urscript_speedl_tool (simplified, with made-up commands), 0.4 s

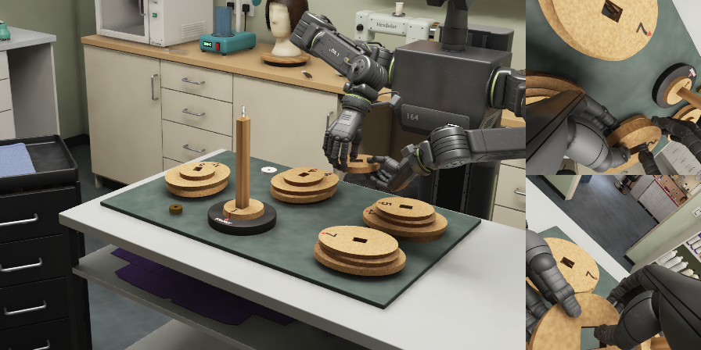R 196 551 1500, 4 100 5, -59 6 -81, 23, tips 14 20 105, 18 56 106, 3 54 105, -11 49 102, -23 50 92. L 246 557 1494, -69 -3 72, 6 -100 1, 15, tips 13 -24 104, 18 -50 106, 3 -52 105, -11 -49 103, -23 -53 92. Base. Camera 1591, 1 36 93, 100 -2 0

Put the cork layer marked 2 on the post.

right: speedl(in_tool([0.000, 0.000, 0.000, 0.00, 0.00, 0.00]), a=5)
right: rq_move(230)
right: set_thumb([0.000, 0.000, 0.000])
right: set_index([0.000, 0.000, 0.000])
right: set_middle([0.000, 0.000, 0.000])
right: set_ring([0.000, 0.000, 0.000])
right: set_little([0.000, 0.000, 0.000])
left: speedl(in_tool([0.000, 0.000, 0.000, 0.00, 0.00, 0.00]), a=5)
left: rq_move(255)
left: set_thumb([-0.002, 0.001, 0.000])
left: set_index([0.000, -0.009, 0.000])
left: set_middle([0.000, 0.017, 0.000])
left: set_ring([0.002, 0.003, -0.002])
left: set_little([0.000, 0.015, 0.000])
set_base([0.000, 0.000, 0.000])
